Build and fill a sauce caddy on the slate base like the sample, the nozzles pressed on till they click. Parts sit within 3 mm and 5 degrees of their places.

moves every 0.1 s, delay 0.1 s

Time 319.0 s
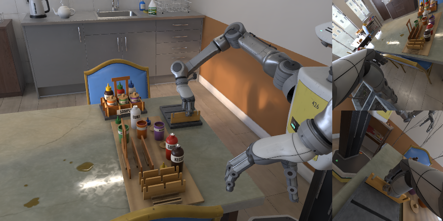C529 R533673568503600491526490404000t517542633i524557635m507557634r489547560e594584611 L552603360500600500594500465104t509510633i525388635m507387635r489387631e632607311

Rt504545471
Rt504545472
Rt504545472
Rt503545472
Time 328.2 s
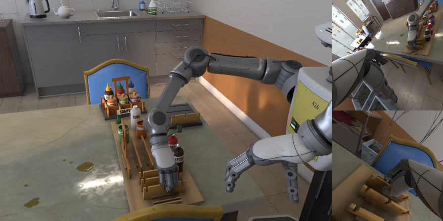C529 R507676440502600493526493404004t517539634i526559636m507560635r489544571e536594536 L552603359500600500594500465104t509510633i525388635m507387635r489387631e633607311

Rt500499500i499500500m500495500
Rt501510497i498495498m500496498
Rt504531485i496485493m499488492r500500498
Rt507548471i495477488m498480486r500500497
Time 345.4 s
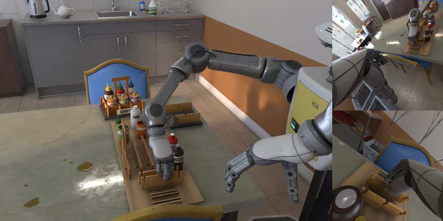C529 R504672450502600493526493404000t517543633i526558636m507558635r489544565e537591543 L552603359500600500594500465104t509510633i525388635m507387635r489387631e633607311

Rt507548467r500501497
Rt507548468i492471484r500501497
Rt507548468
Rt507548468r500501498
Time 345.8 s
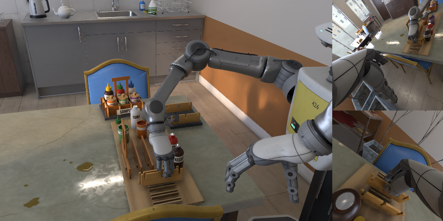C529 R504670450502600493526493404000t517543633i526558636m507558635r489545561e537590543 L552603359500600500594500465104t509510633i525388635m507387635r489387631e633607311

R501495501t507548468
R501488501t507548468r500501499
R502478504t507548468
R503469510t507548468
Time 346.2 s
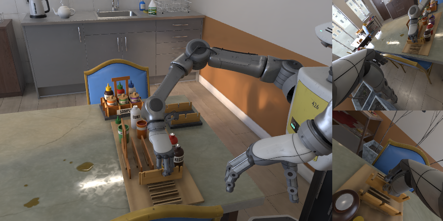C529 R504666450502600493526493404000t517543633i526558636m507558635r489546560e538587544 L552603359500600500594500465104t509510633i525388635m507387635r489387631e633607311

R503459517t507548468
R504452523t507548468e512469518
R505452529t507548468e515469523
R506458535t507548468
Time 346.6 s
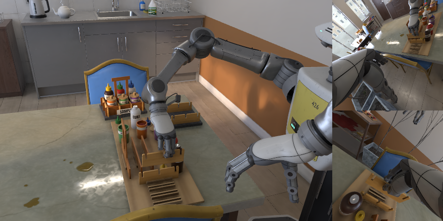C529 R506645460501600493526493404000t517543633i526558636m507558635r489546560e543575552 L552603359500600500594500465104t509510633i525388635m507387635r489387631e633608311

R507470544t507548468
R508485552499500499500t507548468
R509495558t507548468
R510499560t507548468
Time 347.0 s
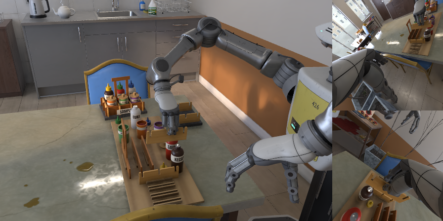C529 R510639481501600492526492404000t517543633i526558636m507558635r489546560e553570569 L552603360500600500594500465104t509510633i525388635m507387635r489387631e633608311

R510501560500499498500t506548468
R510503560t506548468
R509506559500500499500t506548468e525505535
R509507559t506548468e526504532
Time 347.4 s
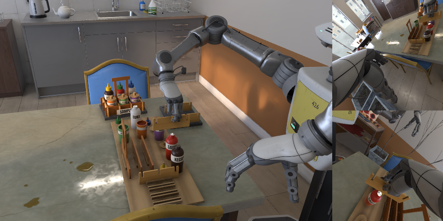C529 R515641505502600491526491404000t517543633i526558636m507558635r489546560e564572586 L552603360500600500594500465104t509510633i525388635m507387635r489387631e633608311

R509508560500500499500t506548468e526506530
R510509560t506548469e526508528
R509509559500500499500t506548469e526508525
R509509559500500499500t506548469e525507522
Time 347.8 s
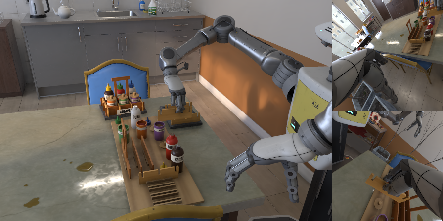C529 R519644527503599490526490404000t517543633i526558636m507558635r489546560e577574598 L552603360500600500594500465104t509510633i525388635m507387635r489387631e633608311

R510510558t506548469
R510511558500500499500t506548469
R509513558t506548469
R509515558500500499500t506548469
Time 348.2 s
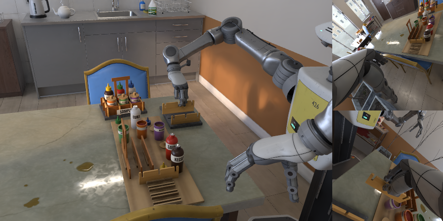C529 R523648550503599489526489404000t517543633i526558636m507558635r489546560e588578606 L552603360500600500594500465104t509510633i525388635m507387635r489387631e632608311

R509517557t506548469
R509519556500500499500t506548469
R508524551t506548469e506508505
R507532544t506548469e498510502
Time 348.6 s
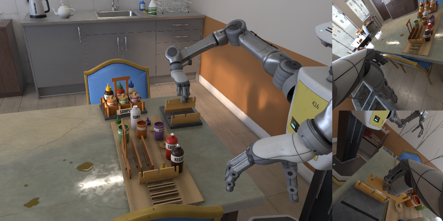C529 R528658575504599488526487404000t517543633i526558636m507558635r489546560e594581610 L552603360500600500594500465104t509510633i525388635m507387635r489387631e632608311

R505536533t506548469e493512500
R504534521t506548469e491512499
R503526511t506547469
R502518505t506547469
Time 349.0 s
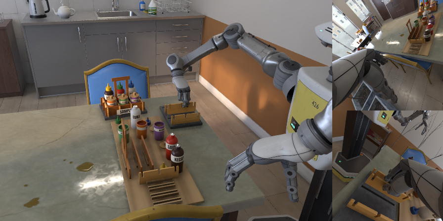C529 R529670583505599488526487404000t517543633i526558636m507558635r489546560e592586610 L552603360500600500594500465104t509510633i525388635m507387635r489387631e632607311

R501511502t506547469
R501504500500500500500t506547469
Rt506547469
Rt505547469
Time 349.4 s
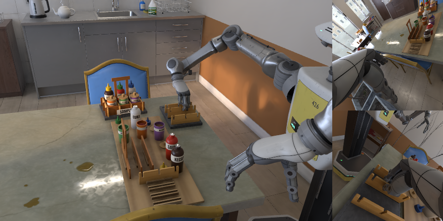C529 R529673584505599488526487404000t517543633i526558636m507558635r489546560e591587610 L552603360500600500594500465104t509510633i525388635m507387635r489387631e632608311

Rt505547469
Rt505547469
Rt505547469
R501499498t505547470
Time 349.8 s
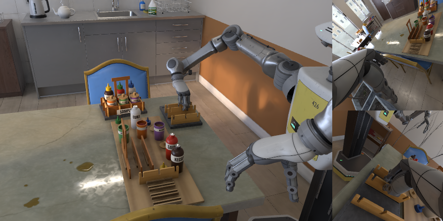C529 R529673584505599488526487404000t517543633i526558636m507558635r489546560e591587610 L552603360500600500594500465104t509510633i525388635m507387635r489387631e632607311

Rt505547470
Rt505547470
Rt505547470
Rt505547470
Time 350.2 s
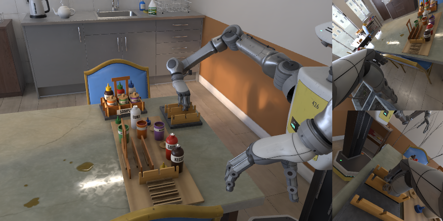C529 R529673583505599488526487404000t517543633i526558636m507558635r489546560e591587610 L552603360500600500594500465104t509510633i525388635m507387635r489387631e632607311

Rt505547470
R501500500t505547470
Rt505547470
R501500500500501500500t505547470
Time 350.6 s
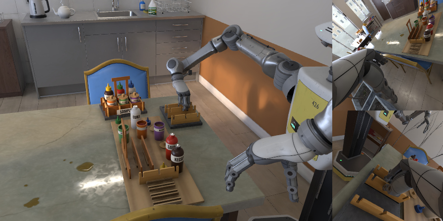C529 R529674583505599488526487404000t517543633i526558636m507558635r489546560e591587610 L552603360500600500594500465104t509510633i525388635m507387635r489387631e632607311

Rt505547470
Rt505547470
Rt505547470
Rt505547470
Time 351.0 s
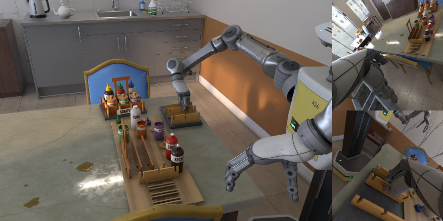C529 R529674583505599488525487404000t517543633i526558636m507558635r489546560e591587610 L552603360500600500594500465104t509510633i525388635m507387635r489387631e632607311

R501500500t505547470
Rt505547470
R501502500t505547470
R501504500t505547470
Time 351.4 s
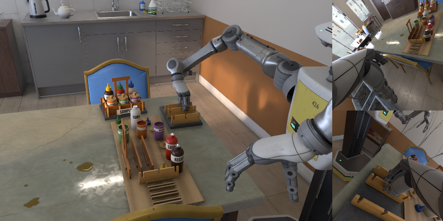C529 R529675583505599488525487404000t517543633i526558636m507558635r489546560e591587610 L552603360500600500594500465104t509510633i525388635m507387635r489387631e632607311

R501505500t505547470
R501504500t504547470
R501502499t504547470
Rt504547470
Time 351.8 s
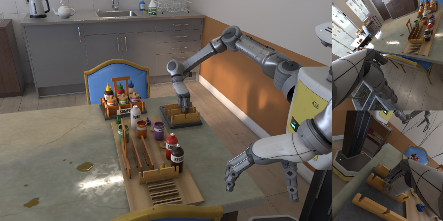C529 R530676583505599488525487404000t517543633i526558636m507558635r489546560e591588610 L552603360500600500594500465104t509510633i525388635m507387635r489387631e632607311

Rt504547470
Rt504547470
Rt502537480i494477489m498481489
Rt500514495i498492497m499493497
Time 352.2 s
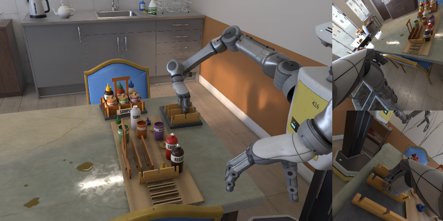C529 R530676583505599488525487404000t517543633i526558636m507558635r489546560e591588610 L552603360500600500594500465104t509510633i525388635m507387635r489387631e632608311

Rt500499500i501500500m499500500
Ri501501500m500501500
Ri500501500
Rt500500499i499501499m501501499
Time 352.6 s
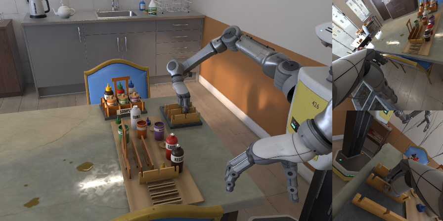C529 R530676583505599488525487404004t517540634i527560636m507560635r489546560e591588610 L552603360500600500594500465104t509510633i525388635m507387635r489387631e632607311

Rt500498499i499503499m500503499
Rt499494500i500507499m500507500r500499503
R501499500i500507500r500498506
Rt499497501i500503500m500503501r500497507
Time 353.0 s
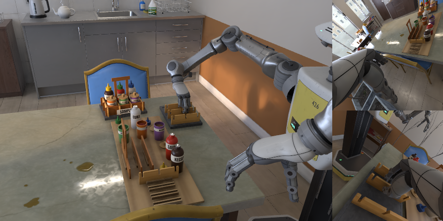C529 R530676583505599488525487404016t516535634i526567635m507567635r489545564e590588610 L552603360500600500594500465104t509510633i525388635m507387635r489387631e632607311

R501498500r500498507
R501491500m500499500r500499505
R501483499
R501474497
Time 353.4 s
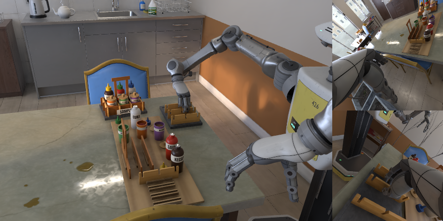C529 R529673583505599488525488404015t516535634i526566635m507566635r489543570e592587611 L552603360500600500594500465104t509510633i525388635m507387635r489387631e632607311

R500469492r500500501
R497470480500500501500
R495475467500500502500
R493480455500500503500
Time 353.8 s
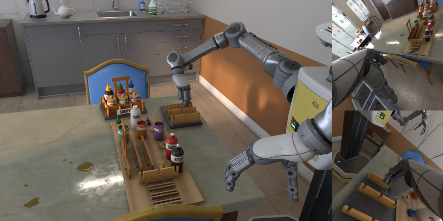C529 R528662575503599489525488404015t516535634i526566635m507566635r489543571e594583611 L552603360500600500594500465104t509510633i525388635m507387635r489387631e632607311

R492483448499500503500e489491492
R491486445499500503500
R491489445499500503500
R491490444499500503500
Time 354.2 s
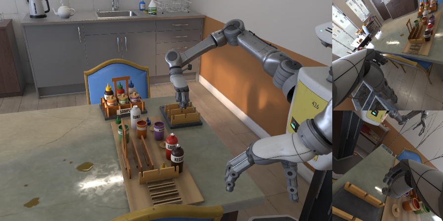C529 R523656553499599489526489404015t516535634i526566635m507566635r489543571e589580607 L552603360500600500594500465104t509510633i525388635m507387635r489387631e632607311

R491490444499500503500
R491490444499500503500
R491491444499500503500e474493480
R491491444499501504500
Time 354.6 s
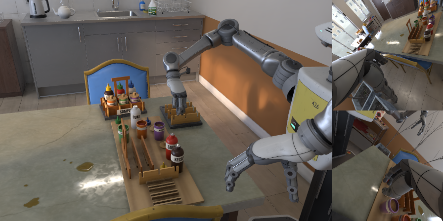C529 R517652527495599489526490404015t516535634i526566635m507566635r489543571e579578601 L552603360500600500594500465104t509510633i525388635m507387635r489387631e632607311

R491490444499501504500
R491491444499500503500
R491493444499500503500
R491496444499500504500
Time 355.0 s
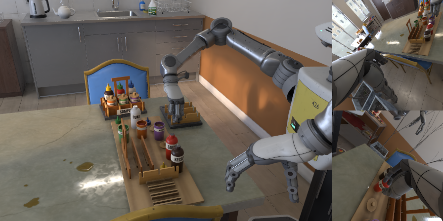C529 R512649504491599489526491404015t516535634i526566635m507566635r489543571e567575591 L552603360500600500594500465104t509510633i525388635m507387635r489387631e633607311

R491498444499500504500
R490499444499501504500e471497461
R490501444499501504500
R491508446499500504500
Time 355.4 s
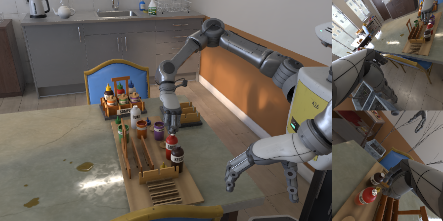C529 R507649483486598488526492404015t516535634i526566635m507566635r489543571e555574576 L552603360500600500594500465104t509510633i525388635m507387635r489387631e633607311

R491517449499500503500
R492527455499500503500
R494533463
R496533475499500502500
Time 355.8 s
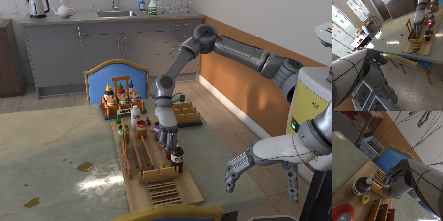C529 R503660462484598488527493404015t516535634i526566635m507566635r489543571e545580561 L552603359500600500594500465104t509510633i525388635m507387635r489387631e633607311

R498528485499500502500
R499521493
R500515497
R500508499
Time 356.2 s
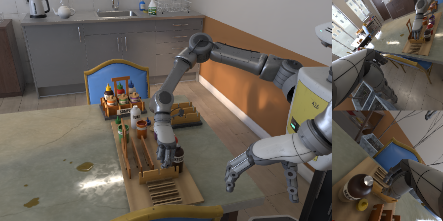C529 R502669459482598488527493404015t516535634i526566635m507566635r489543571e542586557 L552603360500600500594500465104t509510633i525388635m507387635r489387631e633607311

hold
hold
hold
hold
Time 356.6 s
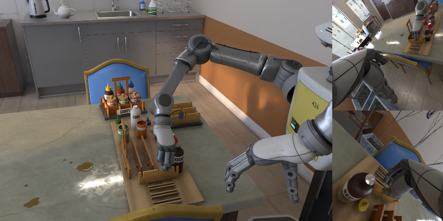C529 R502669459482598488527493404015t516535634i526566635m507566635r489543571e541587556 L552603359500600500594500465104t509510633i525388635m507387635r489387631e633608311

R501499502
R501500503
hold
hold
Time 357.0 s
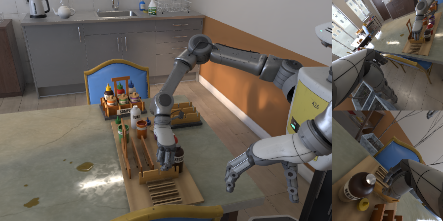C529 R502669460482598488527493404015t516535634i526566635m507566635r489543571e542587557 L552603359500600500594500465104t509510633i525388635m507387635r489387631e633608311

hold
R500505501
R500512501
R501514501
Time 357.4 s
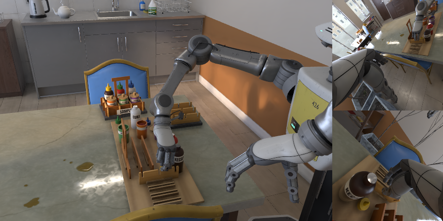C529 R502672460482598488527493404015t516535634i526566635m507566635r489543571e541589557 L552603359500600500594500465104t509510633i525388635m507387635r489387631e633608311

R501511501
R501507501
R501505501
R501503501
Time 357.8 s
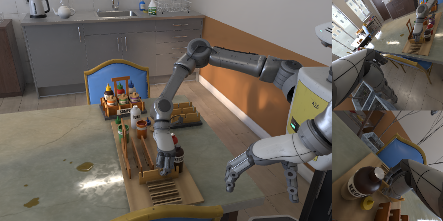C529 R502676460482598488527493404015t516535634i526566635m507566635r489543571e541592556 L552603359500600500594500465104t509510633i525388635m507387635r489387631e633608311

hold
hold
hold
Rt500503500i500497500m500497500
